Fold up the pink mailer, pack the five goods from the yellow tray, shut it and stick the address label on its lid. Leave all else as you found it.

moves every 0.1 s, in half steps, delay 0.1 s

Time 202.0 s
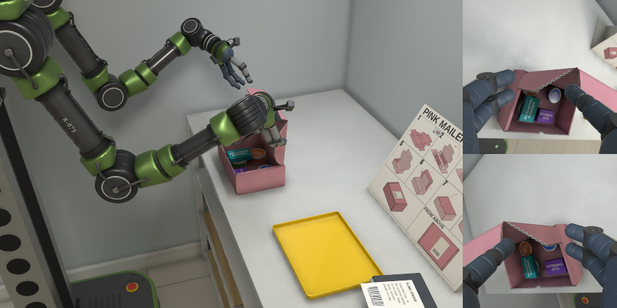C533 R528665537536580548491554417055t500463645i512535647m488536646e427663486 L506665617555580477550446433054t500536645i512465647m488465646e395664606

R524494507505514515500
hold
hold
hold
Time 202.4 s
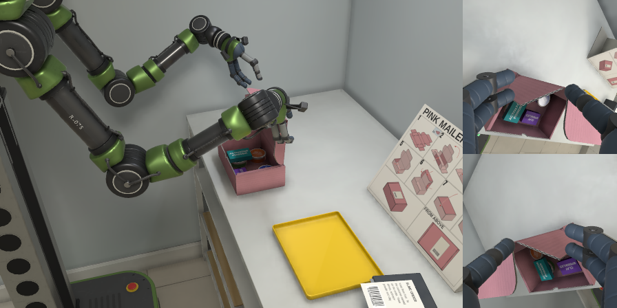C533 R531665538533581548483555419055t500463645i512535647m488536646e430662487 L509665617553581475556444439054t500536645i512465647m488465646e398662607

hold
R506522509498512511500 L509524496495490511500
R511546516498522522500 L520546491492478521500
R513560525497530528500 L526560485488470528500
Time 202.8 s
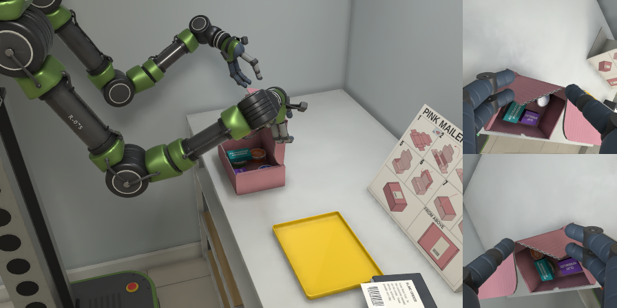C533 R532666538532582547479555419055t500463645i512535647m488536646e430662488 L510666617552582476559445441054t500536645i512465647m488465646e398662607

R507558530497534528500 L525558475489468526500
R495540535498532522500 L515540465492470521500
R480520540498526515500 L505520454493474515500
R468506541499522509500 L494506449498478508500
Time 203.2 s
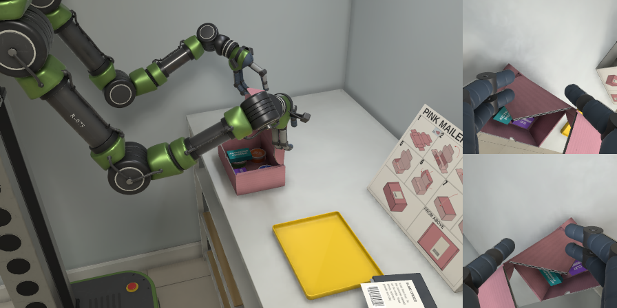C533 R533675543527587541458549423055t500463645i512535647m488536646e429662491 L514675614544587478575451455054t500536645i512465647m488465646e399662603

R463500541500520504500 L489498446498480503500
R457498539502520501500 L482498445500480500500
R452500536502520497500 L477500446500480496500
R444504522504516486500 L461506453502484485500
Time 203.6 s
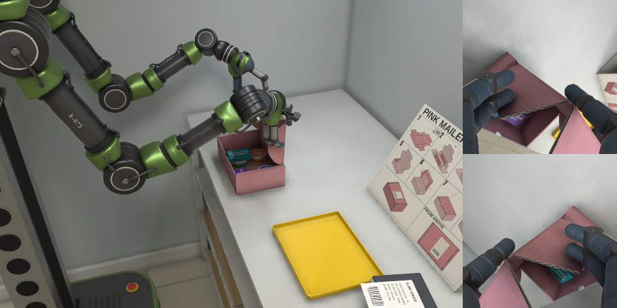C533 R527675550530588537448548429056t500463645i512535647m488537646e423664493 L512675605544588483581453465055t500537646i512465647m488464646e395665599

R435510507507512476500 L447512460506490475500
R430516495510506464500m500498501 L439516469509494463500m500501501
R436520489512504461500 L441520478511498460500
R455516489510502469500 L456516487508498468500
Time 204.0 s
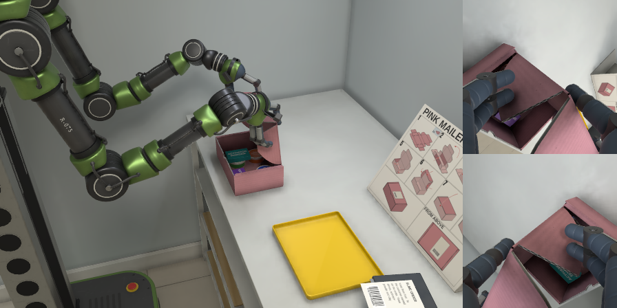C533 R518677550542582538451556433056t500463645i512535647m488536647e407669489 L505677600556582488576444467055t500537646i512465647m488464647e378670593

Rm500498500 Lm500501500
R490504496504500490500
L498502499
Lm500501500
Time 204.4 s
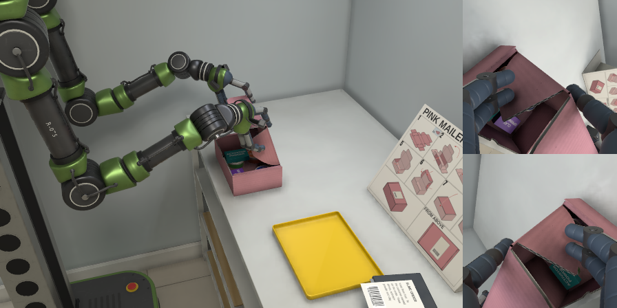C533 R515678549551576541457564436056t500463645i512535647m488536647e400670487 L501678599565576490569437466055t500537646i512465647m488464647e372670592

Rm500499499
hold
R496500500 L495500497501500498500t500499500m500502499
R481506493501498491500 L479504492502500492500
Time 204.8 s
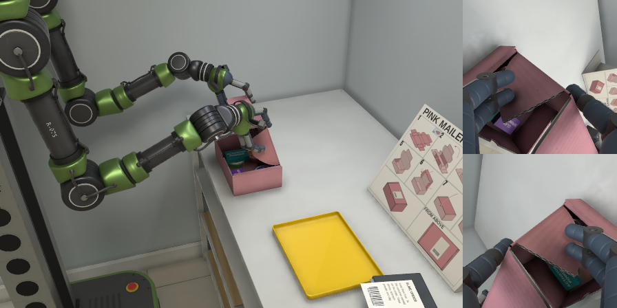C533 R514679549551575541458564436056t500463645i512535647m488536646e400670486 L501679599565576491569436465055t500537646i512465647m488464647e372670592

R465514488504498482500 L462510486505500484500
R454520483506496471500t500501500 L452518482507502474500
R451524484508494465500 L449524483511504467500
R456528484507494462500 L455530486514504462500
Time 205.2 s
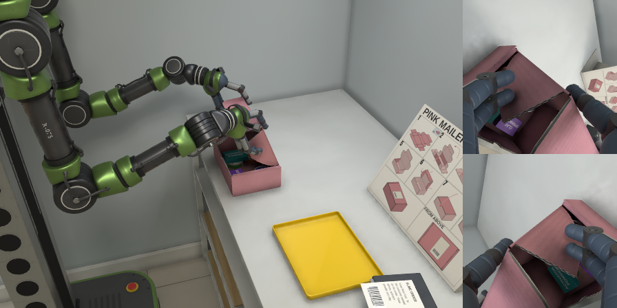C533 R510680548558569543465569436056t500463645i512535647m488535646e391671483 L497680597571570492563432463055t500537646i512465647m488464646e361671589

R463534487508492460500 L461534490515506460500t500499500m500502500
R468536487506492459500t500502501m500499501 L465536495517506461500
R472538488506492459500 L469538497517508461500
R473538486506492457500 L471538498519508462500
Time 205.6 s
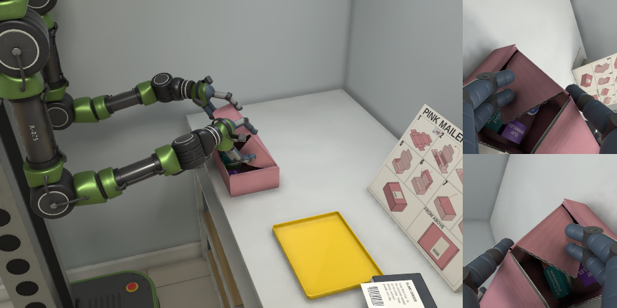C533 R504685546568555548483576437055t500463646i512535647m488536647e381671480 L491685595583555494547424455055t500537646i512465647m488464646e351670587

R475534487505492458500t500501500 L472534499519510462500
R483524490506494468500 L481522500513506471500
hold
L496504500
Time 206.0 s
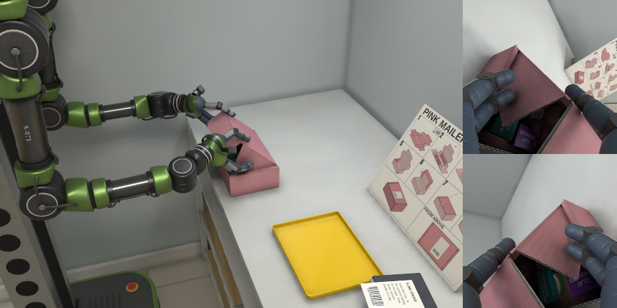C533 R501690545575540552501579439055t500464646i512535647m488536647e378670479 L487690595592540494531421447055t500537646i512465647m488465646e348670586

Rt500501499m500498499 L497500501m500501501
hold
hold
R498490496488496500500 L498494499509504512500
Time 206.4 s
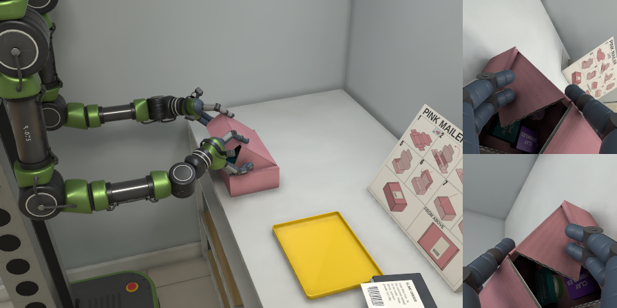C533 R501690545576538553503579439055t500464645i512535647m488536646e378670479 L487690595592538494529421446055t500537646i512465647m488465647e348670586

R495482492477494500500 L496490500515506526500
R495474490467490501500t500500499 L496486500522506537500
R496474488464490501500t500499500m500499500 L493486503524506541500
R497472486461488502500m500501500 L495486504525506544500m500500499
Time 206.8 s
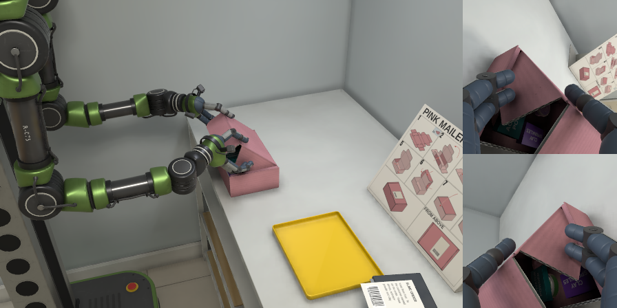C533 R501688544574544551505572431054t500464645i512535647m488534646e378670479 L487689595587550495537429439054t500536646i512465647m488465647e349670586

R498474487461488502500 L496486507527504545500m500499499
R497474486461490502500 L496486507527504545500
R496474488461490502500 L497486505527504545500m500499500
R493474489461492502500 L497488505526506546500t500499499
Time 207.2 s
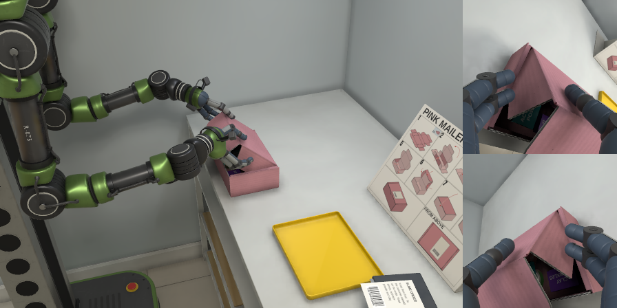C533 R500684542571554545510556418055t500463645i512535647m488535646e380670480 L486688596573568500548449429055t500537646i512465647m488465646e355671588

R491474492460492501500 L500490504526506546500
R484476495461494499500 L504490505526506546500
R478476501460498496500 L507492504527506545500
R470478507462500493500 L511492502527506545500
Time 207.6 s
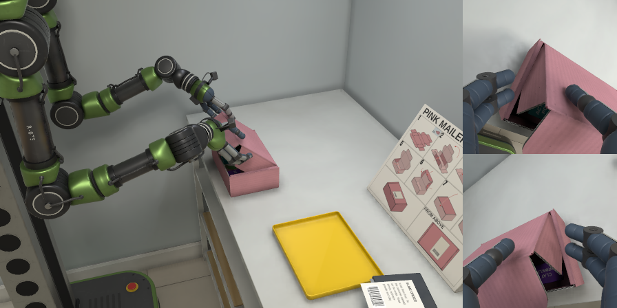C533 R499681541569563536513538408055t500463645i512535647m488535646e382671480 L486686596555583509555471422055t500537645i512465647m488464647e366671590

R465478511461504490500 L513494501529506544500t500499501
R459480513461504490500 L517494499529506544500t500499501
R458480514461504490500 L519494500529508544500
R455484519464504490500 L520494498527508545500
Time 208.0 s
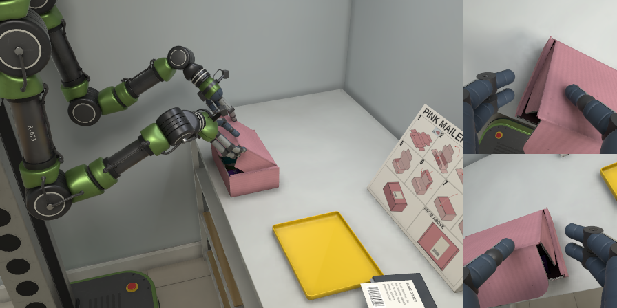C533 R494678542572566521513517402055t500463645i512535647m488535646e381670479 L488686597536591520556497417055t500537645i512465647m488464647e382669592

R452490529466504491500 L522496495527508545500
R445502539470504491500 L530500490525508544500
R438512551475502491500 L539506482523510542500
R432524561478502494500 L561520462514512539500
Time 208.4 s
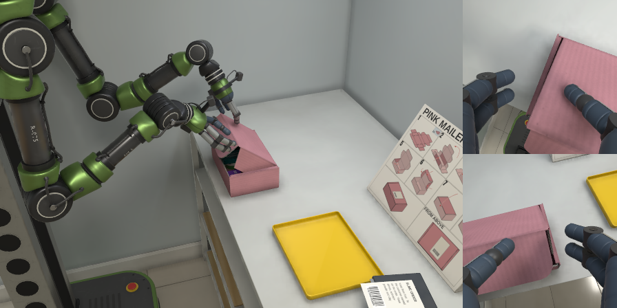C533 R487677546576565508511499401055t500463645i512535647m488535646e381670476 L492686596515593532551521416054t500535645i512465647m488464647e398664590

R432532564484500495500 L575532447505514534500
R448526550 L563528452500510523500t500502500
L538518469
R485506512498498499500 Lt500503500
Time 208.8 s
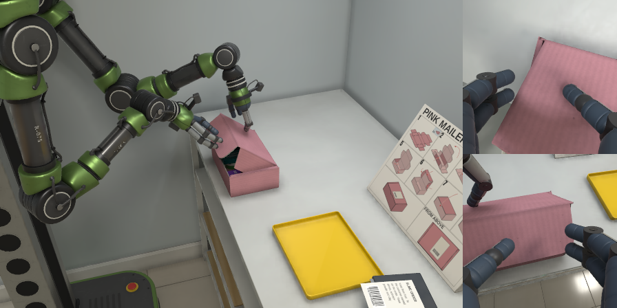C533 R478681555577563502511490401055t500463645i512535647m488535646e383670475 L502690590500593536541533415053t500534645i512465647m488464647e412657588

hold
Lt500503501
Lt500503501
R499502502 Lt500503501
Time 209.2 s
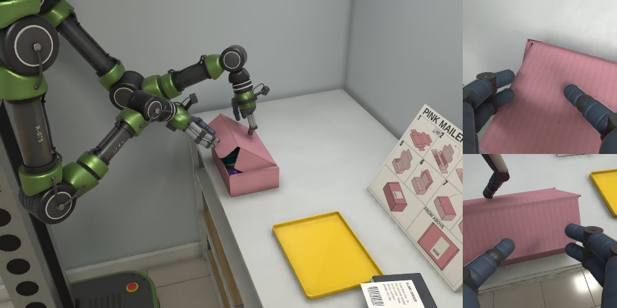C533 R477682556577563502511489401055t500463645i512535647m488535646e383670474 L503690589500594535540532414054t500535645i512465647m488464647e413656588

R501510503 L498502499500502500500
R504520505500502500500 L497502501t500503500
R506528506 Lt500503500
R506532506 L494502501500502500500
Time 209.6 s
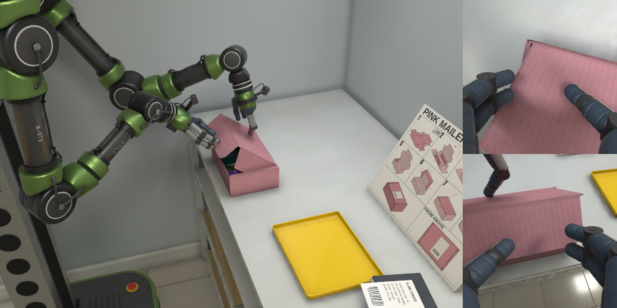C533 R477684556577563502511489401055t500463645i512535647m488535646e383670475 L503690589500594535539532414054t500536646i512465647m488464647e413656588

R506534506500502500500 L493502500t500503500
R509534505 Lt500503500
R512532507 L494502499502502501500
R517528506
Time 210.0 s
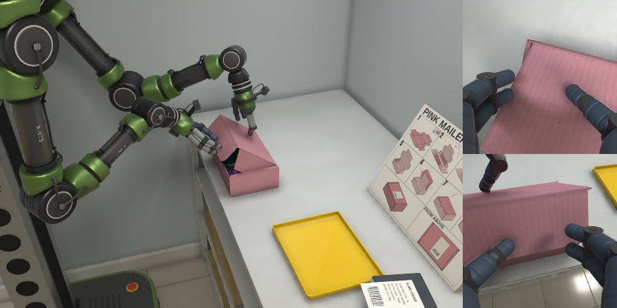C533 R479689557577563501510489401055t500464645i512535647m488535646e383670475 L503691589501594535539532414056t500537646i512465647m488464647e412657588

R521526508 L496502500
R522526506 L496502500
R516526505t500499501 L496504500t500501500
R508528502t500498501 L494506499
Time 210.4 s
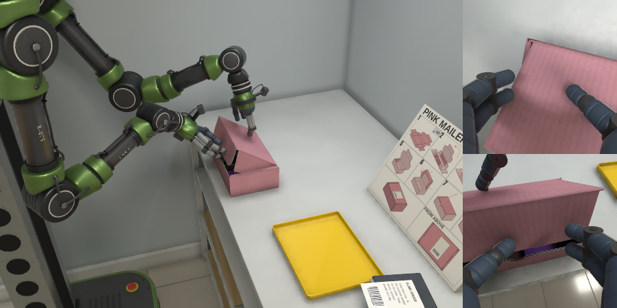C533 R482694559577563501510489401054t500464645i512535647m488535646e384671477 L502691589501593536538533414056t500538645i512465647m488464647e412657588

R500528500 L489508498
R498528499 L489508498
R496530500 L488510497t500501500
R494530499 L488510497t500499500
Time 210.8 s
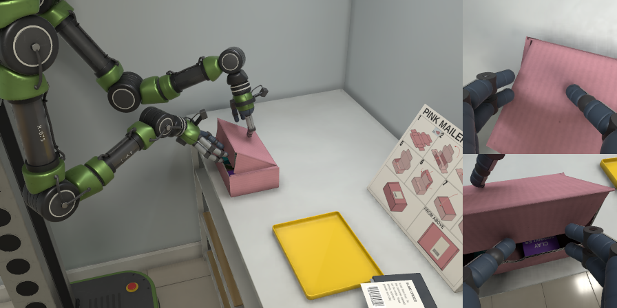C533 R482697559577563501510489401055t500464646i512535647m488535646e384671476 L501692589501593536539533414056t500538645i512465647m488464647e411657587

R494532499 L488512497
R492530498 L489512498
R494522499
hold
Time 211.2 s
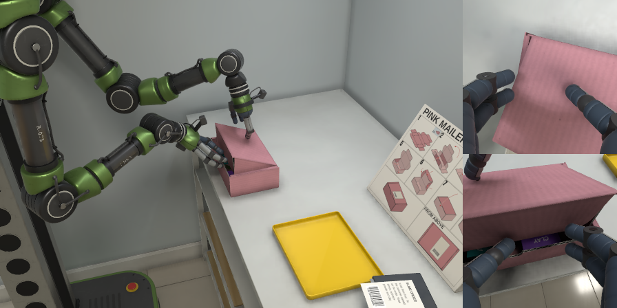C533 R481703558577563501510489401055t500463646i512535647m488535646e383670475 L500694588501593536539533414055t500537645i512465647m488464647e410658587

hold
hold
R494496499 L493506500
R489490498t500498500 L491508499
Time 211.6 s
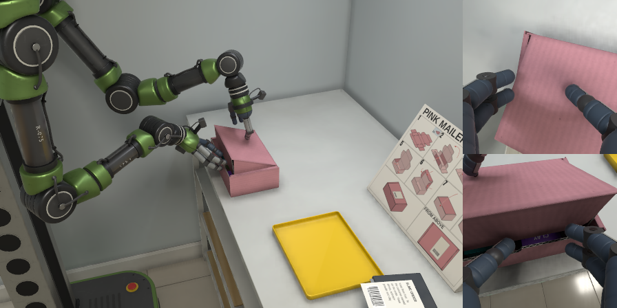C533 R481703558577563501510489401055t500463646i512535647m488535646e383670475 L500694588501593536539533414055t500537645i512465647m488464647e409658587

R486484496 L488510500
R484480495 L487512499t500500501
R480472487t500500499 L487514499
R477468481 L487516499
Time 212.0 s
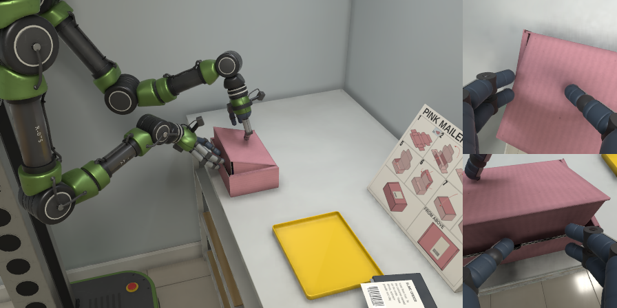C533 R479701557577564501510489401056t500462646i512535647m488535646e382670474 L499695588501594535539532414054t500536646i512465647m488464647e408659587

R474462477 L489518498
R475460475t500501500 L489516498
R481460470500498500500 L491516499
R490462466500494500500 L491516499
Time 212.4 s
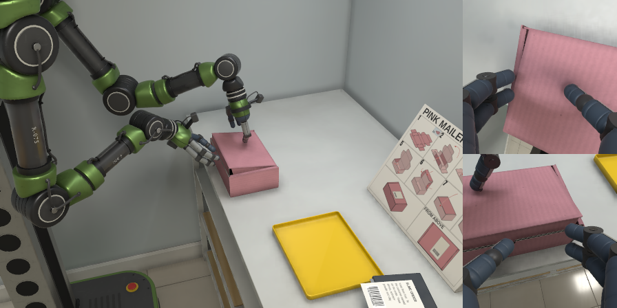C533 R475694553577563502511490401055t500463645i512535647m488535646e379669470 L498697588501593536539533414054t500536646i512465647m488464647e407660587

R497464463498492499500 L491516499t500502500
R503466462498490499500 L491516499
R511470460498488499500
R521472459496486500500 L494510499
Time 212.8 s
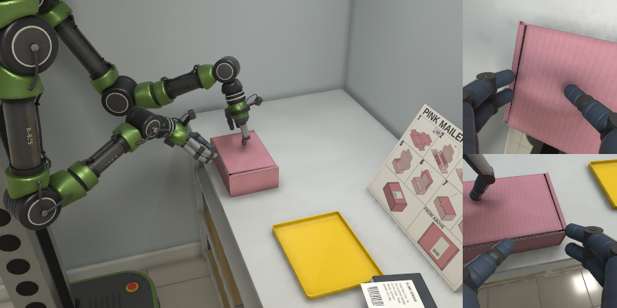C533 R476689547577563505516489402055t500463645i512535647m488535646e375669468 L497699587501593536539533414054t500536646i512465647m488464647e406660587

R526476457496484500500 L496508500
R527476460497482498500 L494502501t500503500
R520484472498486499500 L491472511500502500500
L484436526498502496500
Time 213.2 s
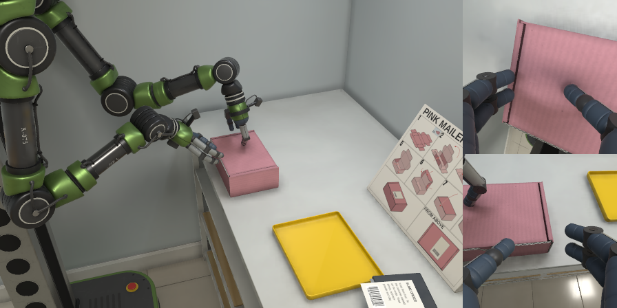C533 R480686542577563510524487404055t500463645i512535647m488535646e372669470 L497699588500594535538533414055t500537645i512465647m488464647e406660587

L470418549493502484500t500501500
L449418572488504474500t500499500
L432430587485506467500
R497498501 L428438590484506464500
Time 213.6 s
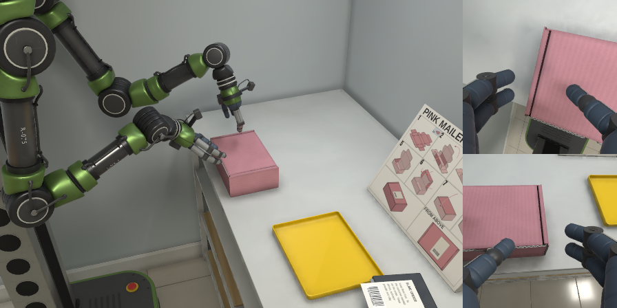C533 R480686541577563511525487404055t500463645i512535647m488535646e372669471 L491687597511595530540524411056t500538645i512465647m488464647e398664591

L446456568488504474500t500499500
L469474539493502484500
hold
hold
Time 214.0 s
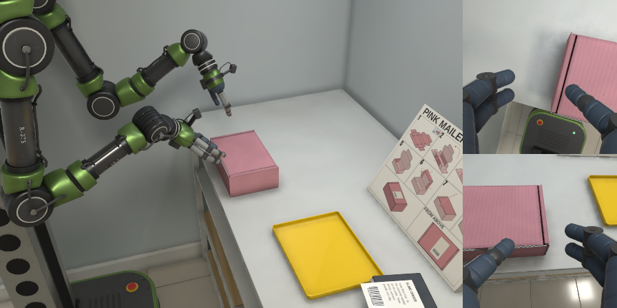C533 R480686541577563511525487404055t500463645i512535647m488535646e372669471 L485681605523594525540514409055t500537645i512465647m488464647e390667594

hold
hold
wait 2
R497498501
hold
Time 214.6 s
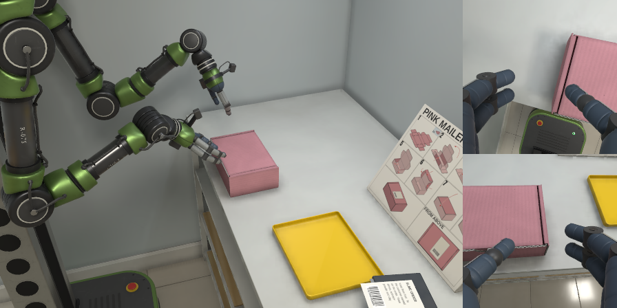C533 R480686541577563511525487404055t500463645i512535647m488535646e372669471 L485681605523594525540514409055t500537645i512465647m488464647e390667594

hold
R519498462489494498500t500504501i500496500m500496501
R538498423479486496500t500512501i500488500m500489501
R555498391471480494500t500512500m500488500
R563498379468478494500t500509498i500493499m500493499
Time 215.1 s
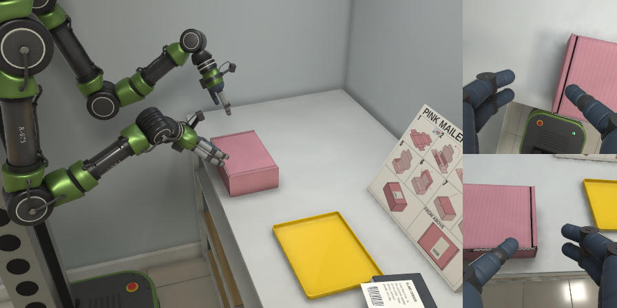C533 R485686533577563510530479407037t500473646i512527647m488527647e372669474 L485681605523594525540514409055t500537645i512465647m488464647e390667594

R565498376466478493500t500503500i500497500m500497500
R568498375465478495500t500509497i500493498m500493498
R567498372465478495500t500518494i500486496m500485496
R567498372465478495500t500499500i500500501m500500501
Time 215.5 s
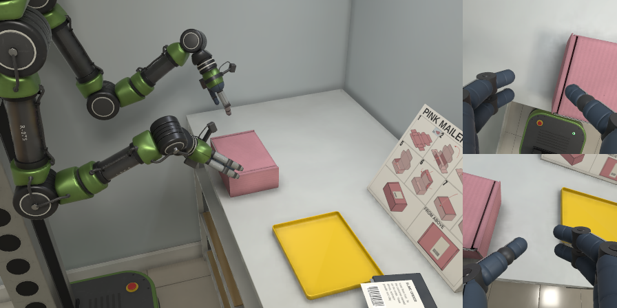C533 R495686514578562509540462417018t500484643i512518645m488518645e378670481 L485681605523594525540514409055t500537645i512465647m488464647e390667594

R567498372465478495500t500492503i500505502m500505502
R567498372464478494500i500507502
R567498372464480494500
R567498372464480494500m500501500
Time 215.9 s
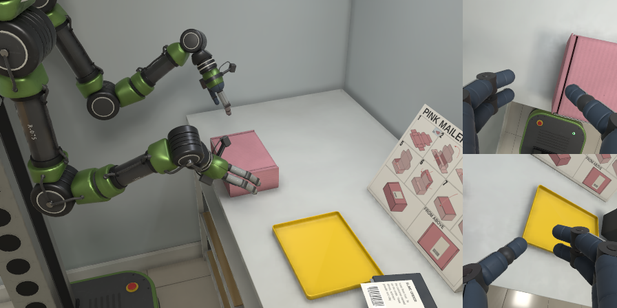C533 R506686494579561508548447430029t500476646i512523647m488523647e389671483 L485681605523594525540514409055t500537645i512465647m488464647e390667594

R567498372465480495500
R567496372465478495500
R567496372465478495500
R566496374464478494500
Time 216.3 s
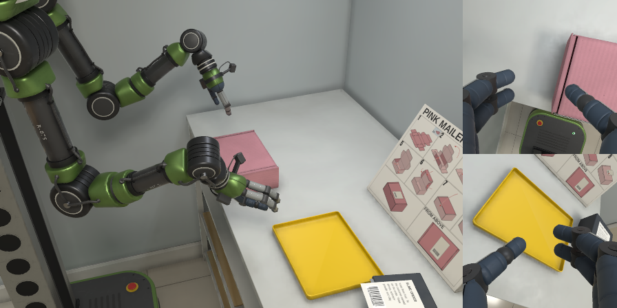C533 R518685472580560506554433450030t500476646i512523647m488523647e402670480 L485681605523594525540514409055t500537645i512465647m488464647e390667594

R566498374464478494500
R566498374464478494500
R564498373465478495500
R564496373465480495500
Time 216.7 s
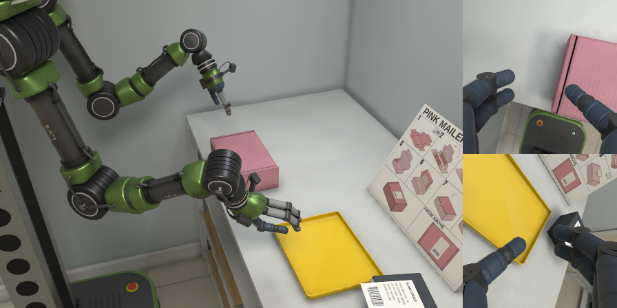C533 R528686452581558505557423470030t500476646i512523647m488523647e415667473 L485681605523594525540514409055t500537645i512465647m488464647e390667594

R566496374465480495500
R566496374464480494500
R565496376464478494500
R562496381466478493500
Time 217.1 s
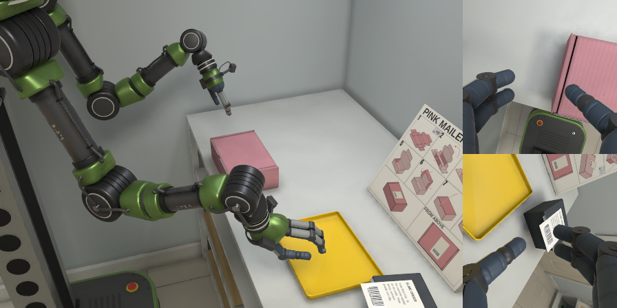C533 R538685435582557504557419489030t500476646i512523647m488523647e426662466 L485681605523594525540514409055t500537645i512465647m488464647e390667594

R545496412474484496500
R524496449
hold
R500496496
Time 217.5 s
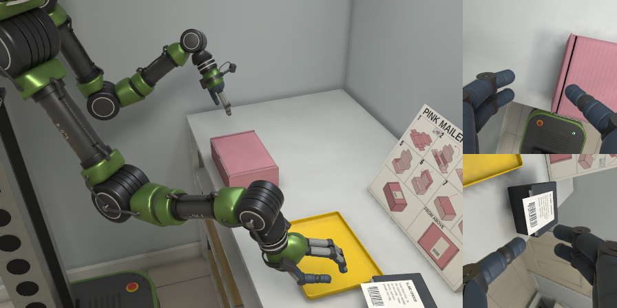C533 R543685423583556504556417502030t500476646i512523647m488523647e432658460 L485681605523594525540514410055t500537645i512465647m488464647e390667594

hold
hold
hold
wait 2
R498498503
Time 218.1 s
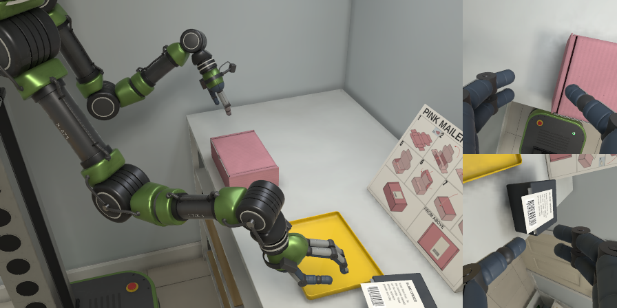C533 R544685423583556503556417502030t500476646i512523647m488523647e432658460 L485681605523594525540514410055t500537645i512465647m488464647e390667594

hold
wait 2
R508520502501500487500
R520542503502500473500
R526560504503500462500
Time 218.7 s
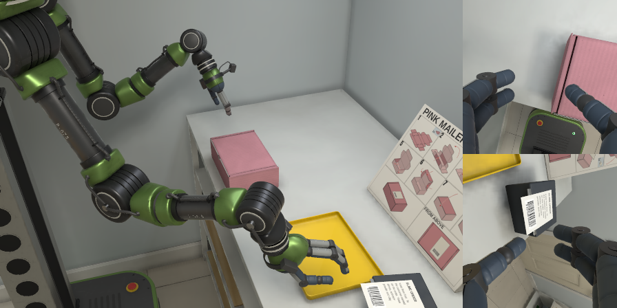C533 R546689424587550504550413502030t500476646i512523647m488523647e431659461 L485681605523594525540514410055t500537645i512465647m488464647e390667594

R528566503502500454500
R528570503502500454500
R531568503502500454500
R536564503501500456500
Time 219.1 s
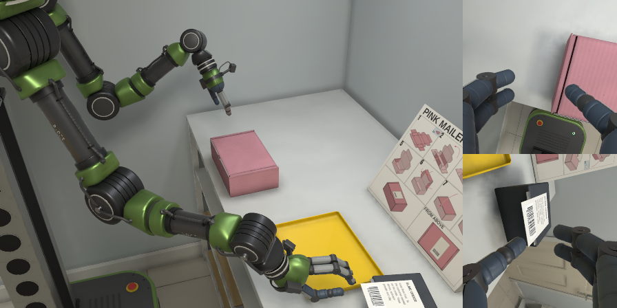C533 R550698424595531505531405501030t500476646i512523647m488523647e427661462 L485681605523594525540514410055t500537645i512465647m488464647e390667594

R541556502501500461500
R544540501502502471500
R544524501500502481500
R541512502500502488500
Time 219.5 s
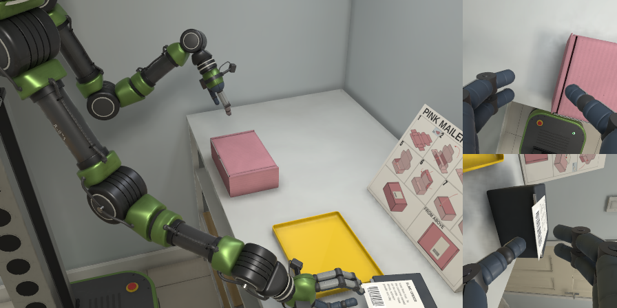C533 R558705424599514505514401500030t500476646i512523647m488523647e430659461 L485681605523594525540514410055t500537645i512465647m488464647e390667594

R538506503
R527502502500500496500
hold
hold
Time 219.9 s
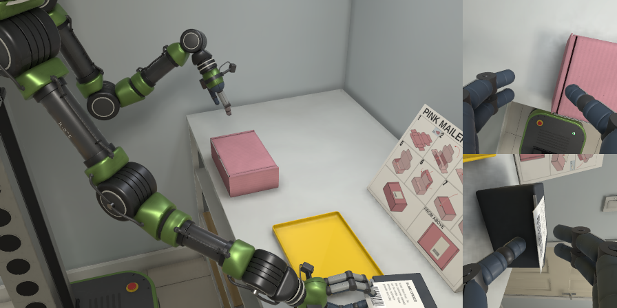C533 R563707424599510505511401500030t500476646i512523647m488523647e436655459 L485681605523594525540514410055t500537645i512465647m488464647e390667594

hold
R499496502
hold
Rt500505500i500496500m500496500
Ri500495500m500495500
Rt500506500i500495500m500495500
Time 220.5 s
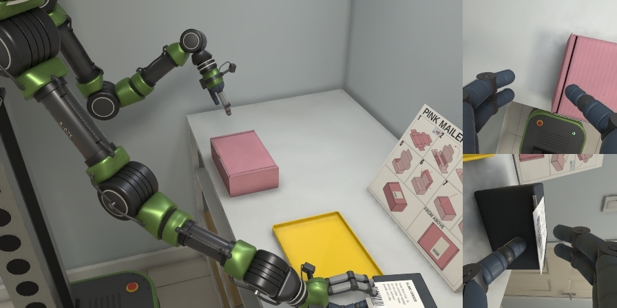C533 R563707425599510505510401500026t500478646i512521647m488521647e436655459 L485681605523594525540514410055t500537645i512465647m488464647e390667594

Rt500506500i500495500m500495500
Rt500506500i500495500m500495500
Rt500506500i500495500m500495500
Rt500506500i500495500m500495500
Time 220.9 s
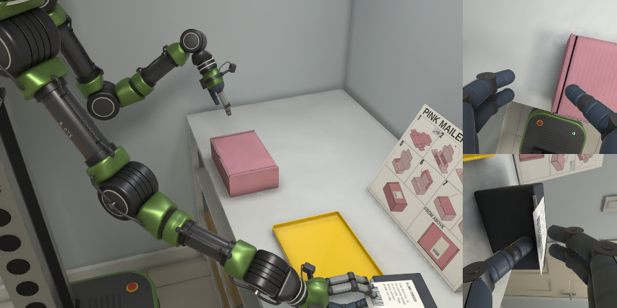C533 R563707425599510505510401500012t500486646i512515647m488515647e436655459 L485681605523594525540514410055t500537645i512465647m488464647e390667594

Rt500506500i500495500m500495500
Rt500506500i500495500m500495500
Rt500505500i500495500m500494500
Ri500495500m500494500
